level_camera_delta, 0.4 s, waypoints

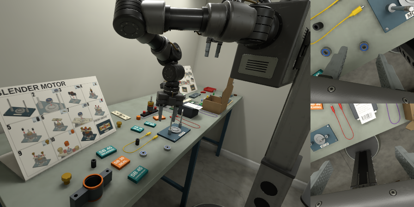R 343 18 1051, 0 100 0, 73 0 69, 110. L 88 308 707, 0 100 0, 99 0 13, 52. Base. Camera 447, 4 32 95, 99 -11 0

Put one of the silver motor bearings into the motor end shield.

R500500500 L520592468501509499499 B500500500
